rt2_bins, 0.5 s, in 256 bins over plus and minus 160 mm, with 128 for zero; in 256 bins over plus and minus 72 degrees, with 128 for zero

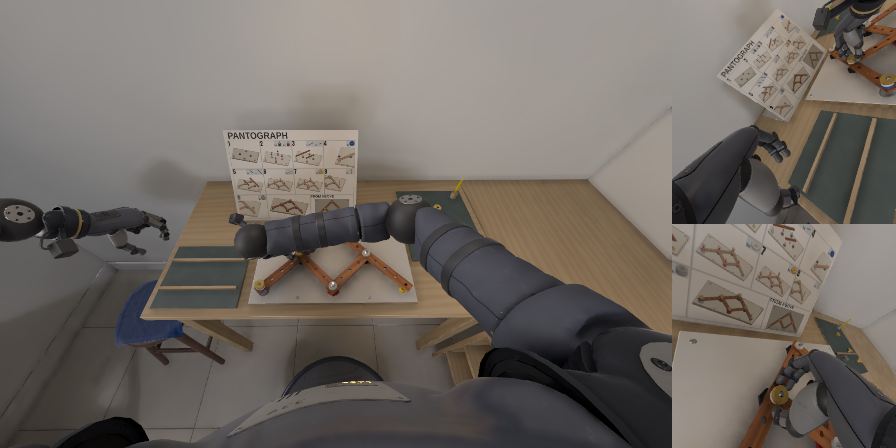R 469 47 69, 0 0 -100, 67 -74 0, 28, tips 12 25 123, 25 69 125, 5 68 124, -10 41 60, -22 40 55. L 502 413 151, 0 0 -100, -74 68 0, 41, tips 15 -19 124, 24 -75 125, 6 -75 125, -10 -40 65, -21 -39 59. Base. Head -9 53. Camera 124 -11 641, 60 -9 -80, -15 -99 0

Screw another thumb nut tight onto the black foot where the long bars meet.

0 129 124 141 128 128 129 162 129 124 129 127 132 128 129 132 128 128 128 129 129 128 131 128 128 128 128 128 128 145 128 128 128 128 128 128 128 128 128 128 128 128 128 128 128 128 128 128 128 128
